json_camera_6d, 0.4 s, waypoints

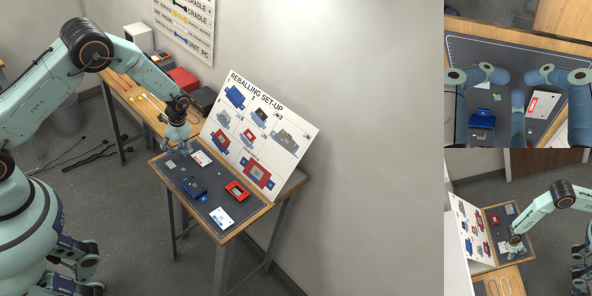R -165 13 1250, -6 70 71, 93 -22 29, 20, tips 0 -20 132, 15 9 132, -15 8 132. Base. Camera 939, 6 -70 -72
{"arm": {"position": [-0.165, 0.013, 1.250], "rotation": [-0.360, -0.683, 0.636, 0.931, -0.217, 0.294], "gripper": 0.020, "thumb": [0.000, -0.020, 0.132], "index": [0.015, 0.009, 0.132], "middle": [-0.015, 0.008, 0.132]}, "base": [0.000, 0.000, 0.000]}

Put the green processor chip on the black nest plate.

{"arm": {"position": [-0.160, 0.023, 1.240], "rotation": [-0.602, -0.596, 0.531, 0.796, -0.399, 0.456], "gripper": 0.011, "thumb": [0.000, -0.018, 0.130], "index": [0.012, 0.007, 0.130], "middle": [-0.012, 0.007, 0.130]}, "base": [0.000, 0.000, 0.000]}
